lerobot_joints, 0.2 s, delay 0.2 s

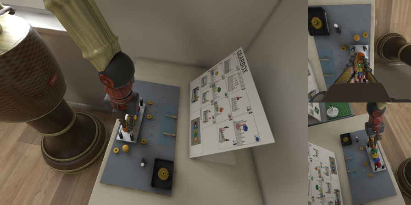R joints 18 29 40 83 0 28 75, 569 -178 98, -1 0 -100, -100 7 1, 9. Torso joints 351. Base. Camera 661 -419 606, 0 57 -82, 99 8 6
{"j1.pos": 18.4, "j2.pos": 28.7, "j3.pos": 39.6, "j4.pos": 83.3, "j5.pos": 0.1, "j6.pos": 28.4, "j7.pos": 75.4, "grip.pos": 7, "t1.pos": 351.4, "forward.pos": 0.0, "left.pos": 0.0, "turn_left.pos": 0.0}

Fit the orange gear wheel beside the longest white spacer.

{"j1.pos": 18.4, "j2.pos": 29.6, "j3.pos": 39.9, "j4.pos": 82.8, "j5.pos": 0.1, "j6.pos": 27.7, "j7.pos": 75.4, "grip.pos": 5, "t1.pos": 351.4, "forward.pos": -0.1, "left.pos": 0.0, "turn_left.pos": 0.0}
